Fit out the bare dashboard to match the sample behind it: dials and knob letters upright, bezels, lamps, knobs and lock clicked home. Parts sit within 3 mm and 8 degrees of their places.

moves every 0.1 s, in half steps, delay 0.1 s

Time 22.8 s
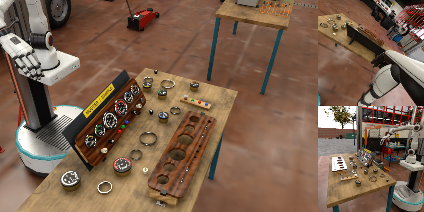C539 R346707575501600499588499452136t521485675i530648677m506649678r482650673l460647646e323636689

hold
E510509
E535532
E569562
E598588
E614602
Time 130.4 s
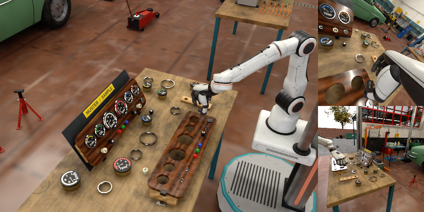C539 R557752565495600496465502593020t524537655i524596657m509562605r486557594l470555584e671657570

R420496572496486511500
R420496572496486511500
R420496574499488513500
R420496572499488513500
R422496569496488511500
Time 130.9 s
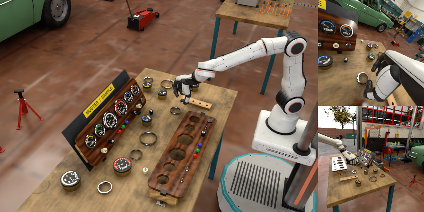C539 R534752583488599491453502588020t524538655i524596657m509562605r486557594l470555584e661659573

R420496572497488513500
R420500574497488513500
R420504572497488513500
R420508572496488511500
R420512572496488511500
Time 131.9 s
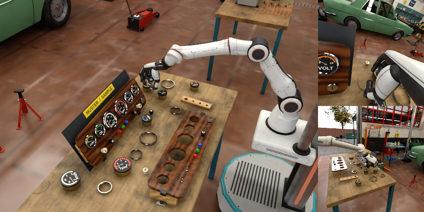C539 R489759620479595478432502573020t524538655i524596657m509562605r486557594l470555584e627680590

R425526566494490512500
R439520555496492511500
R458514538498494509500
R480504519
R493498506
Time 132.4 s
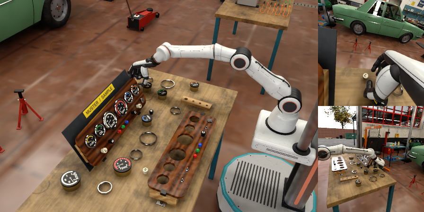C539 R474764632477593473426501567020t524538655i524596657m509562605r486557594l470555584e615697599

hold
hold
hold
hold
hold
R492508494
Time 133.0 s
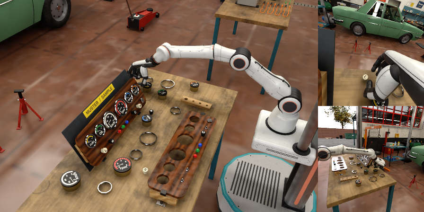C539 R474764633475593473427500568020t524538655i524596657m509562605r486557594l470555584e616696599

R483518488
R480530486
R483534488498500502500
R490532492
R500524498
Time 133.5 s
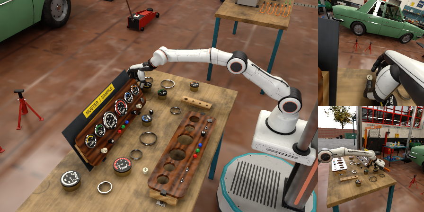C539 R469771629475593472426501568020t524538655i524596657m509562605r486557594l470555584e611703599

R502510502
R502502502
hold
hold
hold
hold
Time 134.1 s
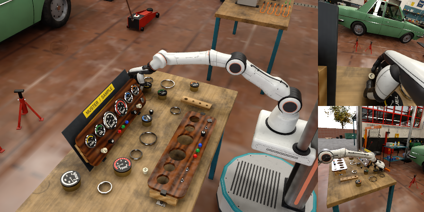C539 R469774629475593472427500568020t524538655i524596657m509562605r486557594l470555584e611703599

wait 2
Rt501504500i501495500
hold
Rt500504500i500495500
Ri501495500
Rt500502500i501495500
Rt500502500i501495500
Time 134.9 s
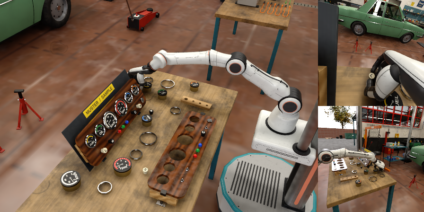C539 R469774629475593472427500568011t524542655i525588657m509562605r486557594l470555584e611703599

Rt500503500i500495500
Rt500503500i500495500
Rt500500499i500498499
Rt500503498i500496497m500500497r500501497l500500498
Rt501506497i501494496m500499495r500500496l501500496
Rt501507497r500500496
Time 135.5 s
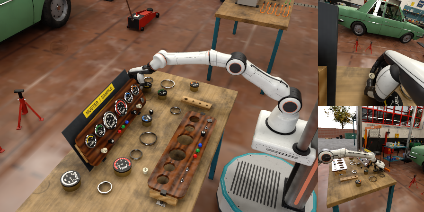C539 R469774629475593472427500568008t524544654i525584656m509562602r486557591l470556582e611703599

Rt501508498i501493498m500500495r500500496l501501496
Rm500500495r500500496l501501496
Rr500501496
Ri501493497m500500496r500501496l500501497
Rm500500496r500501496l500501497
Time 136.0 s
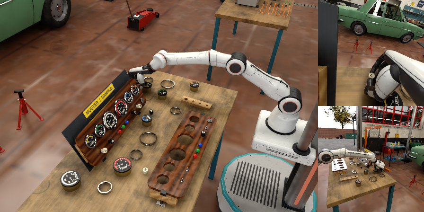C539 R469774629475593472427500568007t525545654i525584657m509561596r486557585l470557577e611703599

R506484499
R509460496m500501496r500501497l500501497
R527444484500496500500
R554446467500490500500m500502498r499502498l500501498
R574454454500486500500
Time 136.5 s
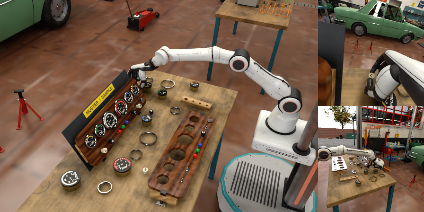C539 R475765626475593472424500565007t525545654i525584657m509562590r486559581l469559573e618692597

R582460448500484498500
R584468448500484498500m500501499r500502498
R586468445500484498500
R583470442499484496500
R579472435497484497500
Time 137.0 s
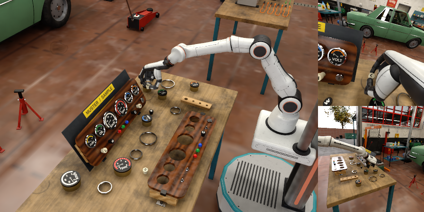C539 R498755611478593470416498554008t525545654i525584657m509564589r486561579l469559572e638671589

R572476428497482497500
R564478422499482496500
R556484413499482496500
R546490407497482497500
R539494403498482498500
